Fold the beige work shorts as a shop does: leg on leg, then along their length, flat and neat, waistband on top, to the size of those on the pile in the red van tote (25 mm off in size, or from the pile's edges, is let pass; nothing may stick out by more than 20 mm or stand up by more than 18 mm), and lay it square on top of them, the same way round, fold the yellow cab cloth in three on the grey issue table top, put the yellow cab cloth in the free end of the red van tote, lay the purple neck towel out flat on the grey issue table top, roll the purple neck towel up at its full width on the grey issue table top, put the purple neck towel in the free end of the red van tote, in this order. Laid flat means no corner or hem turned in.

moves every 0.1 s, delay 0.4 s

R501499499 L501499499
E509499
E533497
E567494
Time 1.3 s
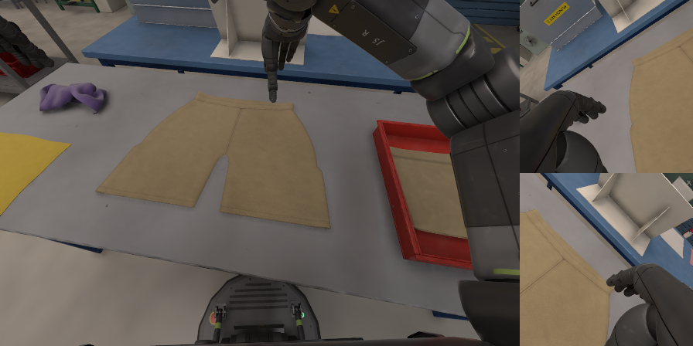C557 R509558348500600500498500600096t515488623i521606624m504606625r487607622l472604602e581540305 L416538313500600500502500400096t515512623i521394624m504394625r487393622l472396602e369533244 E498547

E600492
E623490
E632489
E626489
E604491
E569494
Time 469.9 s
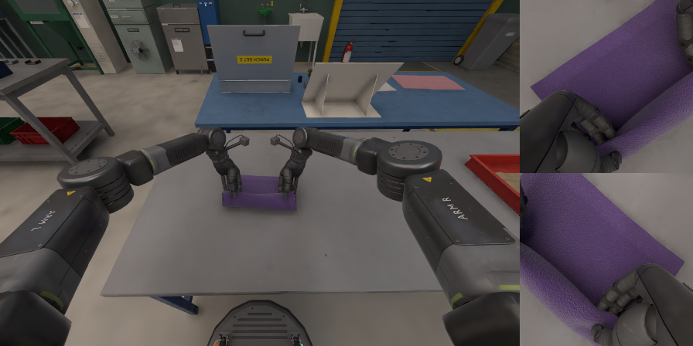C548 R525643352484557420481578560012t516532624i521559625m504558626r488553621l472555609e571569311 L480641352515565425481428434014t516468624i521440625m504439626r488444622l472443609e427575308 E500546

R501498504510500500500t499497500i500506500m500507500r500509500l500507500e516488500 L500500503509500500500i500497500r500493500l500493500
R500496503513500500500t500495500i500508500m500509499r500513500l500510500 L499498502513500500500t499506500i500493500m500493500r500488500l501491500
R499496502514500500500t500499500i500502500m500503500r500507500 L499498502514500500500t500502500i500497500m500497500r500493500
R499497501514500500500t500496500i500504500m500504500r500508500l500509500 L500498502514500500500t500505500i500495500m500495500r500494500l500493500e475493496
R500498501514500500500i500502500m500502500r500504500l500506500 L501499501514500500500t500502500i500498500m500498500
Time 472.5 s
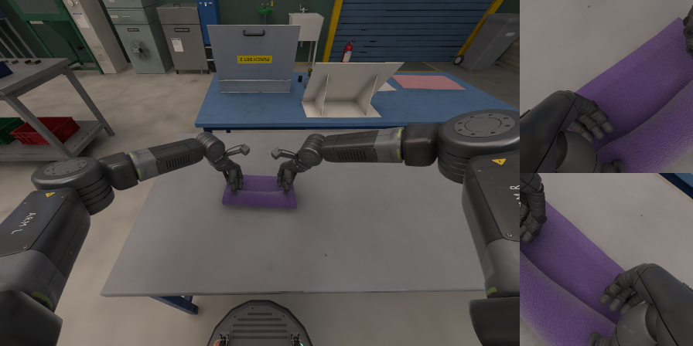C548 R525638357485595471481526595039t515520624i521574625m504574625r488574622l472576609e592549305 L481644359515588455481458411034t515478624i521429625m504429626r488428622l472426609e414572305 E500546

R500495486512500500500t500498500i500502500m500502500r500502500l500502500
R500496485511500500500t501494500i500505500m500505500r500505500l501505500
R500497485512500500500t501498500i500502500m500502500r500502500l501502500
R500498486513500500500t500495500i500505500m500505500r500505500l501504500 L500499499
R500502486514500500500t500498500i500502500m500502500r500502500l500501500
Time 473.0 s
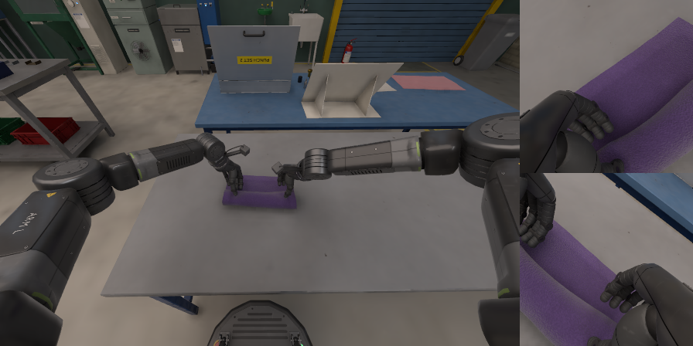C548 R524636353485598492481506598048t514516624i521579625m504579626r488579622l472581609e599550302 L481644359515588455481458411034t515478624i521429625m504429626r488428622l472426609e414573305 E500546

R500506486515500500500t500496500i500504500m500504500r500504500l500503500
R500510486516500500500i500502500m500502500e508527493
R500512488515500501500l500502500e504527494
R500513492514500500500t500501500i500499500m500499500r500499500l500499500
R499514496512500500500t500501500l500499500
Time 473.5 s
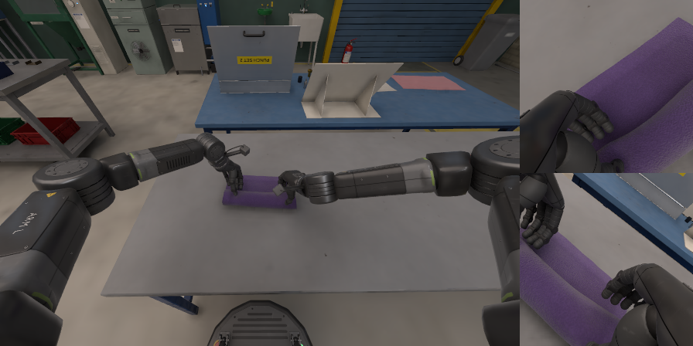C548 R524637347485598513481484597058t515511624i521583626m504583626r488584622l473586609e605559298 L481644359515588455481458411034t515478624i521429625m504429626r488428622l472426609e414573305 E500546

R499514498510500500500r500498500l500499500 L500499499
R499512499507500500500t500501500i500499500m500499500
R500509499505500500500
hold
R500501499
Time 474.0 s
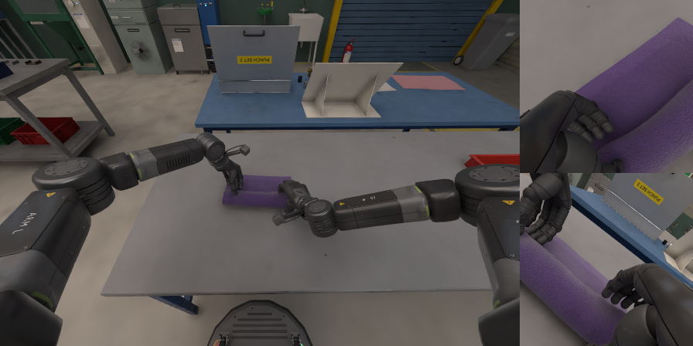C548 R524643344485593534482464591059t515510624i521584626m504584626r488584622l473586609e606571296 L481644359515588455481458411034t515478624i521429625m504429626r488428622l472426609e414573305 E500546

hold
hold
L500498499504500500500t500499500i500501500m500501500r500501500l500501500
L500496498507500500500t500498500i500502500m500502500r500503500l500503500
L500494497511500500500t501495499m500502499r500506500l500506500
L500494496514500500500t500498500m500503500r500502500l500502500
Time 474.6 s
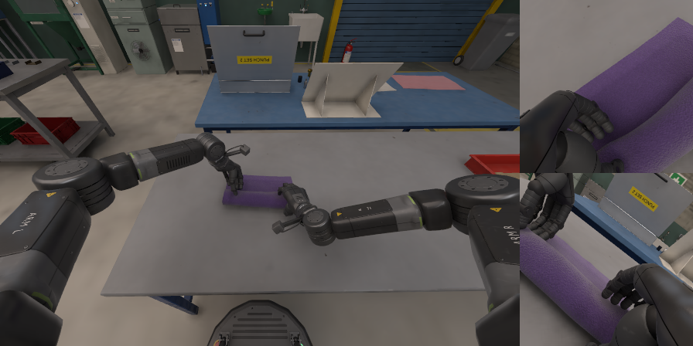C548 R524646345485591538482460590058t515510624i521583626m504583626r488584622l473586609e605574295 L481644359515588455481458411034t515478624i521429625m504429626r488428622l472426609e414573305 E500546

L500494495517500500500t500498500m500501500r500504500l500504500e482493492
L500494494517500500500t500495499i500503499m500502499r500503500l500503500e484496492
L500495494517500500500t500497500i500504500m500503500r500502500l500502500e485500491
L500496494515500499500t500498500i500501500m500501500r500502500l500502500e487504491
L500497494507500499500t500501501m500501501r500502500l500502500
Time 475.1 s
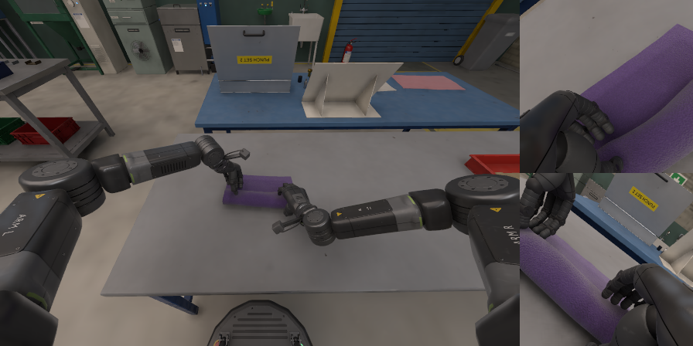C548 R524646345485591538482460590058t515510624i521583626m504583626r488584622l473586609e605574295 L481642359515594469481472406029t515475624i521431625m504431625r488432622l472430609e407571302 E500546

L501498494497500500500t500497500i500504500m500505500r500504500l500504500
L500499495490500500500t500496500i500504500
L500499495487500500500t500497500i500504500m500503500r500501500l500501500
L500497497486500500500t500497500i500501500m500501500r500503500l500503500
L500497499484500500500t500495499i500501500
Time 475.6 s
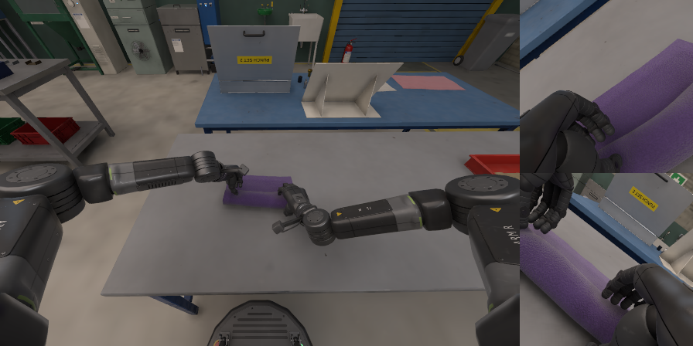C548 R524646345485591538482460590058t515510624i521583626m504583626r488584622l473586609e606574295 L481641357516598489481492402024t515472624i521433625m504434625r488436622l472434609e403571300 E500546

L500497500483500500500t500497499r500501500l500501500
L500497500483500500500t500502500i500499500m500498500r500496500l500496500
L501497500484500500500t500507501i500497500m500496500r500493500l500493500
L500498500486500500500t500506501m500497500r500495500
L500499498t500507500i500495500m500495500r500494500l500494500
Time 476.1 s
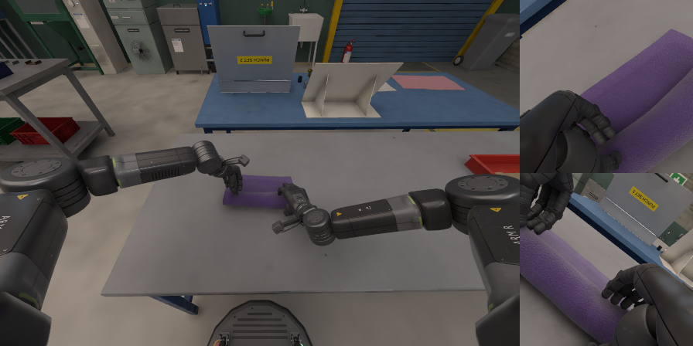C548 R524646345485591538482460590058t515510624i521583626m504583626r488584622l473586609e605574295 L481641355515593467481470406013t515466624i521437625m504438625r488441622l472439609e407569303 E500546

L500498496500500500500t500503500i500498500m500498500r500498500l500498500
L500498494505500500500t500506500i500495500m500494500r500494500l500494500
L499498494508500500500t500502500i500498500m500498500r500498500l500498500e489494496
L499498494508500500500t500506500i500494500m500494500r500494500l501494500
L500498493508500500500t500502500i500498500m500498500r500498500l501498500
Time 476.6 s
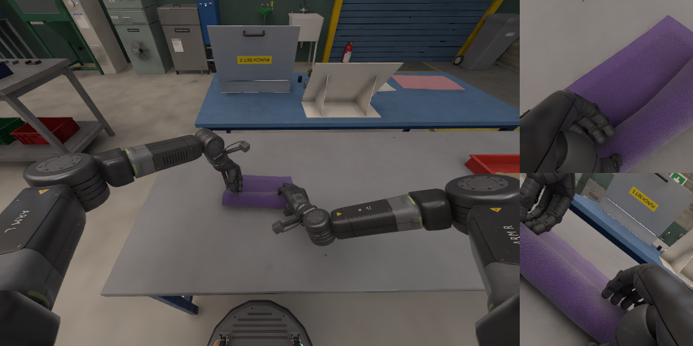C548 R524646345485591538482460590058t515510624i521583626m504583626r488584622l473586609e605574295 L481640354515584448481451415025t515473624i521433625m504433625r487433622l472431609e412570305 E500546

L500498493507500500500t500507500i500494500m500494500r500493500l500494500
L500499492507500500500t500502500i500498500m500498500r500498500l500498500
L499498493508500500500t500507500i500493500m500493500r500493500l500493500
L500498493508500500500t500502500i500498500m500498500r500498500l500498500
L500499493511500500500t500505500i500495500m500495500r500495500l500495500
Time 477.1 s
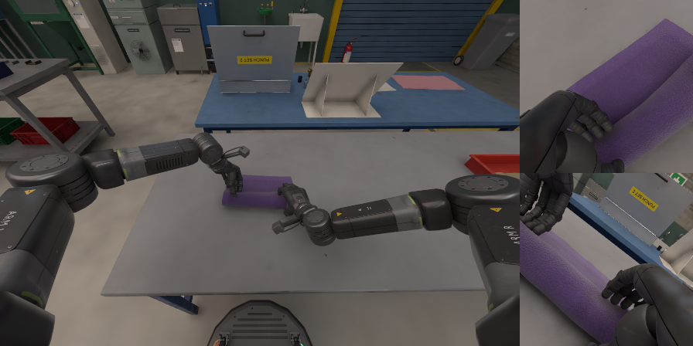C548 R524646345485591538482460590058t515510624i521583626m504583626r488584622l473586609e605574295 L481639352515590459481461410036t515479624i521428625m504427625r487427622l473425609e407568303 E500546

L500501493514500500500t500502500i500498500m500499500r500499500l500499500
L500503492516500500500t500504500i500496500m500496500r500497500l500496500
L500503493516500500500t500502500i500498500m500498500l500498500
L500504493516500500500t500503500i500497500m500497500r500497500l500497500
L500505494516500500500
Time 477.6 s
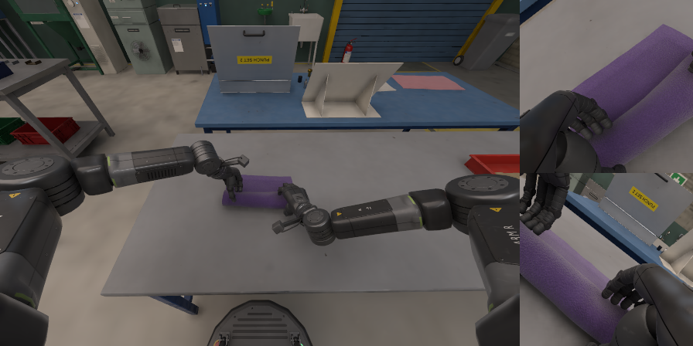C548 R524646345485591538482460590058t515510624i521583626m504583626r488584622l473586609e605574295 L481639350515595473481476405050t515485624i521421625m504421625r487420622l472418609e402568300 E500546

L500505495517500500500e494514491
L500505496517500500500
L501505496517500500500
L500505497516500500500l500501500
L500505497517500500500
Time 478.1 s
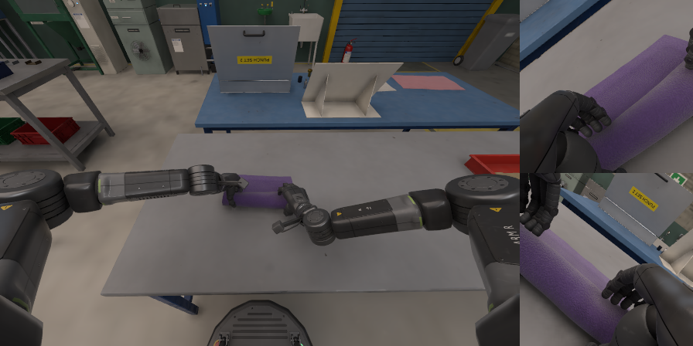C548 R524646345485591538482460590058t515510624i521583626m504583626r488584622l473586609e605574295 L481642348515599499481502402057t515489624i521417625m504417625r487417622l472414609e398574295 E500546

L500505497517500500500
L500504497514501500500
L500502498510500500500i500501500
L500501499506500500500
hold
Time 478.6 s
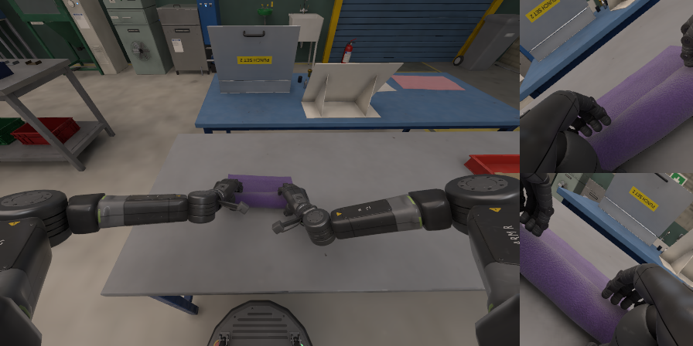C548 R524646345485591538482460590058t515510624i521583626m504583626r488584622l473586609e605574295 L481645348515595526481529406058t515489624i521417625m504417625r487417622l472415609e396584290 E500546

hold
hold
R500499500t500503500i500499500m500499500r500495500l500495500 Lt500497500i500501500m500501500r500505500l500504500
R500500500501500500500t500507500i500496500m500498500r500494500l500494500 L500500499501500500500t501493500i500504500m500502500r500506500l500506500
R500500501t500503500m500496500r500497500l500498500 Lt500499500i500501500m500501500r500503500l500503500
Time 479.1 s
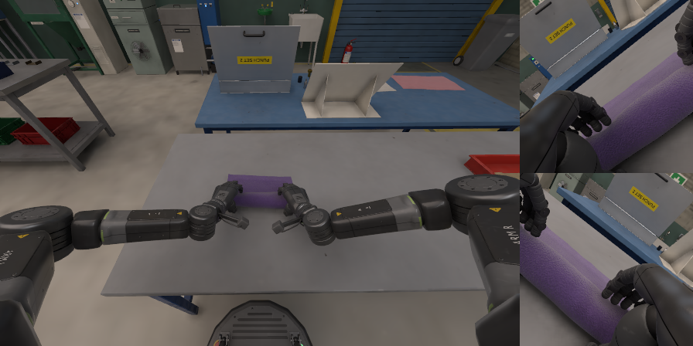C548 R524646345485591538482460590058t515510624i521583626m504583626r488584622l473586609e605574295 L481646348515591538481540410057t515489624i521418625m504417625r487417622l472415609e396588288 E500546

R500501502502500500500t500504500m500498500r500496500l500497500 L500500499502500500500t500496500i500503500m500502500r500504500l500503500
R500500502t500501500i500498500m500498500r500498500l500499500 L500499499502500500500t500499500m500502500r500501500l500501500
R500500502502500500500r500496500l500496500 L500500499502500500500t500496500i500505500m500505500r500503500l500503500
R500499502t500505499i500496499m500497499r500496500l500496500 L500500500502500500500t500496500i500505500m500505500
R500499502502500500500t500510499i500494499m500496499 Lt500496500i500505500m500505500r500505500l500504500
R500499503t500511498i500494499m500496499l500497500 L500500502502500500500t500496500i500504500m500505500
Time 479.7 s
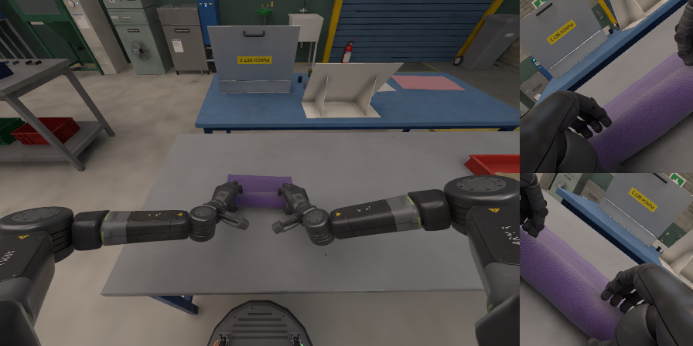C548 R524646346485591539482458589049t515516624i521579626m504580626r488578622l473580610e605575295 L481646348515591539481542411050t515485624i521421625m504419625r487423622l472421610e396588287 E500546

R500500503t500509499i500495500m500496500r500497500l500497500 L500499503i500501500m500501500r500505500l500505500
R500500503t500507499i500495500m500496500r500496500l500496500 L500499503500500500500t500492498i500504499m500502499r500504500l500504500e502497504
R500499502498500500500i500495500m500496500r500496500l500496500 L500498504498500500500t501488498i500506499m500503499r500504500l500504500
R501497503494500500500t500505500i500495500m500496500r500496500l500496500e499488505 L500497504493500500500
R501495504489500500500t500505499i500495499m500496499r500496500l500497500 L500496504489500500500i500504500m500503500r500502500l500502500
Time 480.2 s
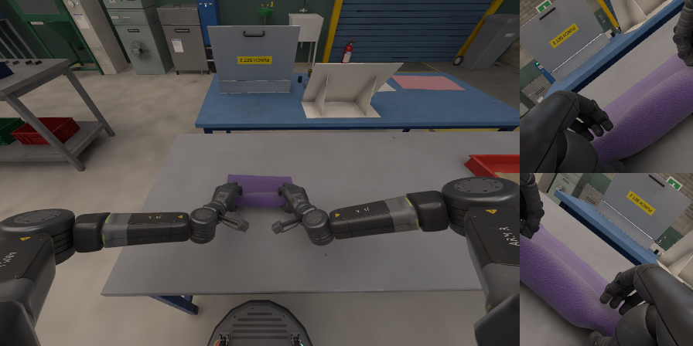C548 R524646347485590541482456588034t515526623i521573625m504576625r488573622l473575610e605576295 L481646349515590542481544412038t515480624i521427625m504426625r487428622l472425610e396589287 E500546

R500493504486500500500i500495499m500496500r500496500l500497500 L499493504486500500500t500495499i500504500m500503500r500503500l500503500
R500492504485500500500t500505499m500496500r500496499l500497500 L499492504486500500500m500504500r500503500l500503500
R500492503487500500500t499502500 L499491503488500500500t499498500r500503500l500503500
R501493502491499500500t499500501r500497500l500498500 L500493501491500500500t499500501r500503500l501503500
R501496500495499500500t499499501i500500501l500498500 L500496500494500501500t499501501
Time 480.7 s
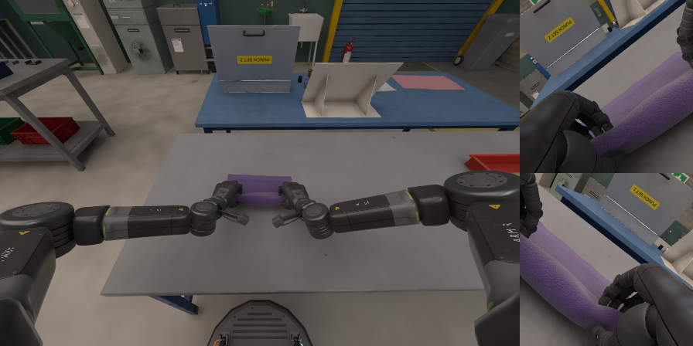C548 R524645349485593533482465592023t516531623i521567625m504570624r488568622l472569610e604570297 L481645351515593533481535408023t516469623i521432625m504430625r487433622l472430610e397584290 E500546

R501498499498500500500t499499501r500497500l500498500 Lt499501500i500501500r500503500l500502500
Rl500498500 L500499499500500500500l500502500
Ri500499500m500498500r500497499l500498500 Lt499501500
hold
Rt499501500r500498500l500498500
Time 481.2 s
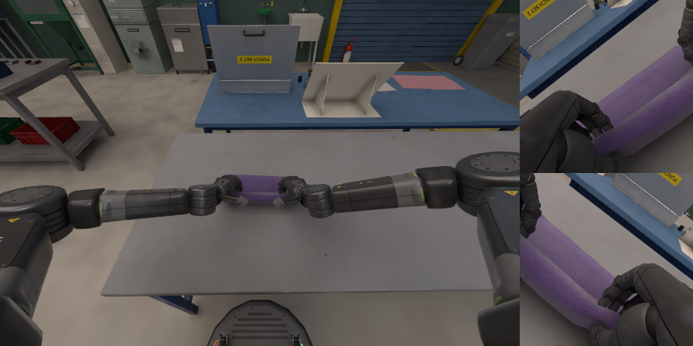C548 R524643350484597517481480596022t516530624i521566625m504568625r487564622l472566610e604564298 L481643351515597517481520404022t516470624i521434625m504433625r487437622l473435610e397578293 E500546

Rr500498500
R500498500499500500500 L499498500498500500500
R500497500496500500500i500499500m500499500 L499497500496500500500t499500500
R500496501493500500500e495485505 L499496501493500500500
R501495501489500500500 L500495501490500500500e504483509
R501494502487500500500m500499500r500498500l500499500 L500494503487500500500
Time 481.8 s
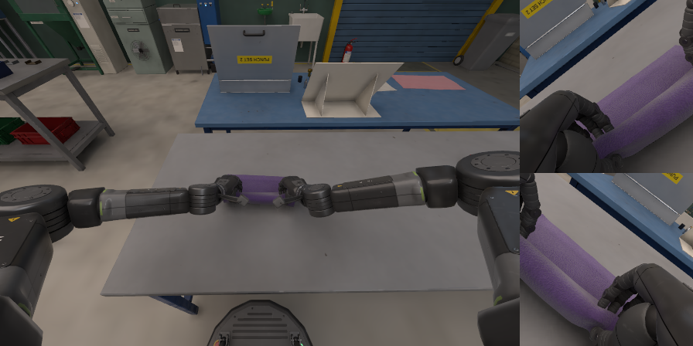C548 R524643349484597517481480596023t516528625i521565625m504566625r487561622l472562610e604564299 L481643351515597517481520404024t516472624i521434625m504433625r487438622l473437610e397578293 E500546

R501494503486500500500 L500494503486500500500
R500495503487500499500 L499495503486500500500
R501496503487500499500i500499500m500499500e491486505 L499495503487500500500
R500496503486500500500e492490504 L500496503487500500500
R501497503486500500500m500499500e492494504 L500496503486500500500
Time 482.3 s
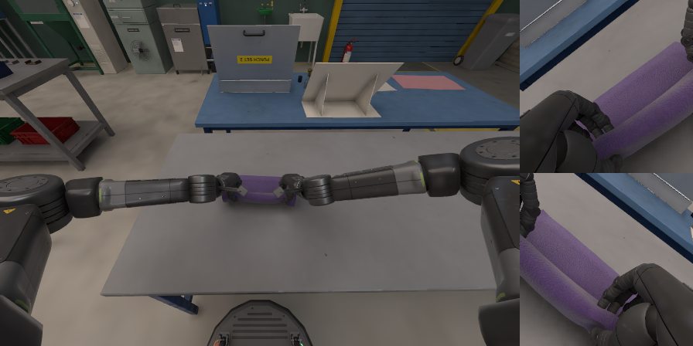C548 R525642350484599501481496598022t516528625i521565625m504566625r487560622l472562610e601555301 L481642351515599502481505402025t515473624i521434625m504433625r487438622l473437610e399571297 E500546

R500497504486500500500e491500505 L500497503486500500500
R500498504486500500500e493505504 L500498503486500500500
R500498504486500500500i500499500 L500499504486500500500
R500499504486500500500 L500498506486500500500
R500499505486500500500m500499500 L499499506486500500500
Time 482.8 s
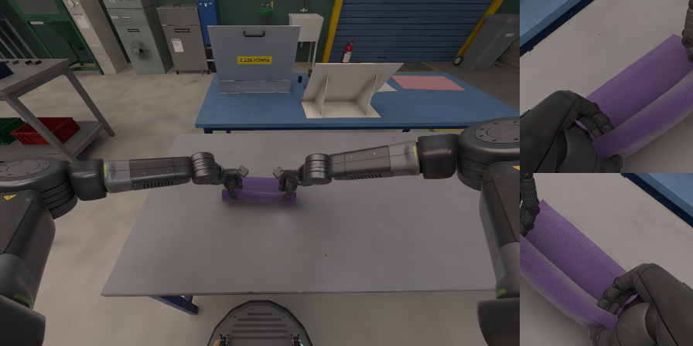C548 R525641351485597479481518597022t515528625i521565625m504565626r487560622l472561610e596551304 L481641353516597479481482403025t515473624i521434625m504433625r487438622l473437610e403566301 E500546

R500499506486500500500r500499500 L500499506487500500500
R500500506487500500500t500502500l500499500 L499500506487500500500
R500500506487500500500 L500499507487500500500
R500500506486500500500i500499500r500499499 L500500507486500500500
R500500507486500500500t500502500m500498500r500498499 L500500507486500500500
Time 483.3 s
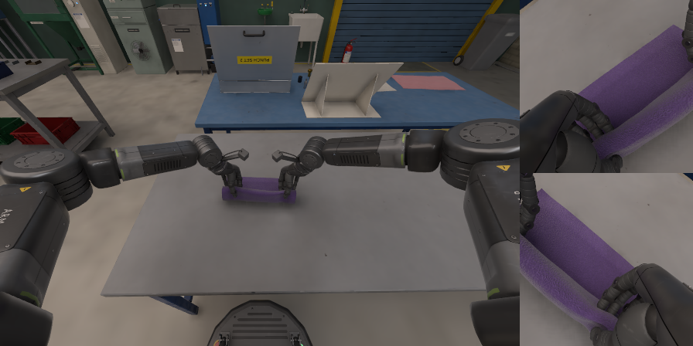C548 R525640353484589457481540590021t515528625i521564625m504565626r487560622l472561610e592554306 L480640354515589457481460410025t515473624i521434625m504433625r487438622l473437610e410566304 E500546

R500502507486500500500 L500501507486500500500
R500502508487500500500t500503499i500498499l501499500 L500501508487500501500
R500502508487500500500i500498500m500498499r500498500 L500502508487500501500
R500503508487500500500l500499500 L499503508487500500500
R501503508488500500500 L499503507489500500500
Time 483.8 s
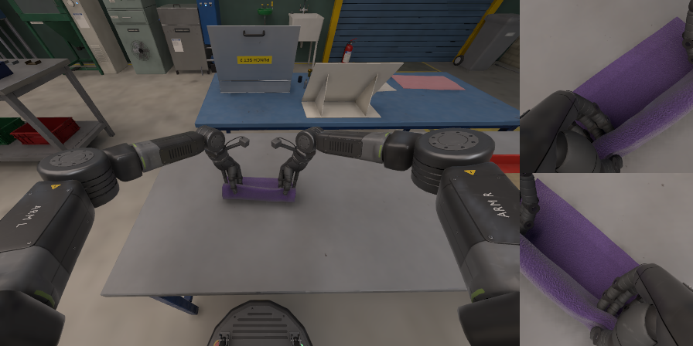C548 R525640356484577438481559578020t515529625i521564626m504564626r487559621l472560610e582562309 L480640357516577438481441422025t515473624i521434625m504433625r487438622l473437610e421570308 E500546

R501503507491500499500 L499502505492500500500
R500501503494500500500 L500500502495500500500
R500500499497500500500
hold
hold
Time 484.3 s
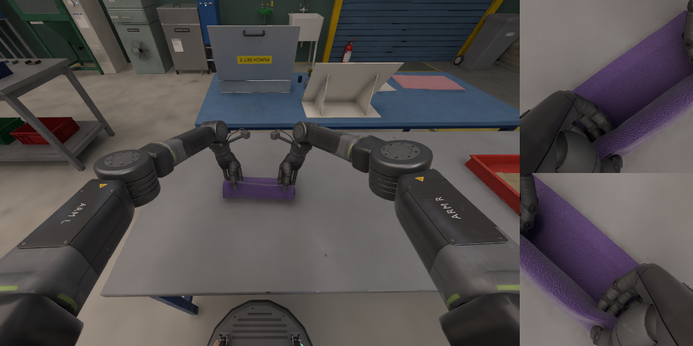C548 R525642359484561423481575564018t516529625i521562626m504563625r487557622l472559610e562571311 L480641361515562423481426436025t515473624i521434625m504433625r487438622l473437610e443574311 E500546

hold
hold
R500498498
Re498500502 Le498500500
R500497498e504500502 Le490501502
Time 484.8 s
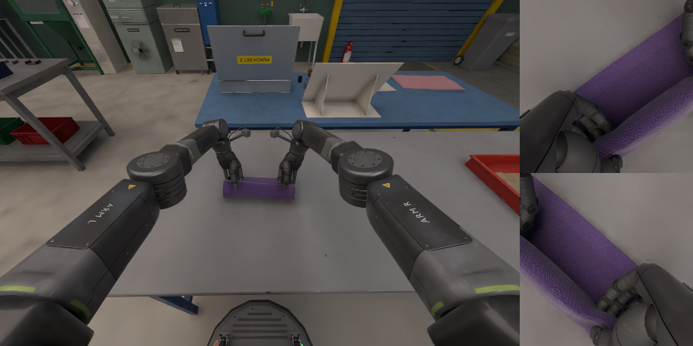C548 R525642360484558420481577560018t516529625i521562626m504563625r487557622l472559610e556573311 L481642361515560421481424438025t515473624i521434625m504433625r487438622l473437610e450574311 E500546

Re511500503 L499497497e484503503
Re517501505 Le481505504
Re519502505 Le481506505
R501498498e519504506 Le481508506
Re518504506 Le482509506
Re517505506 Le483510506
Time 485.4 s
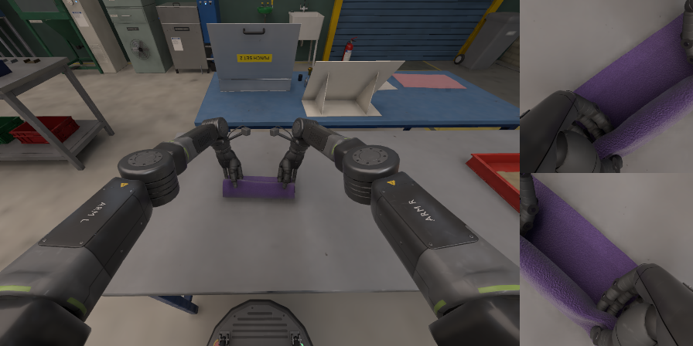C548 R525639359484558420481577561018t516529625i521562626m504563625r487557622l472559610e560570311 L481639361515560421481424438025t515473624i521434625m504433625r487438622l473437610e444573311 E500546

Re516507506 Le484510506
Re514508505 Le486511506
Re512509505 Le488511506
Re511509505 Le489512506
Re511509505 Le490512506
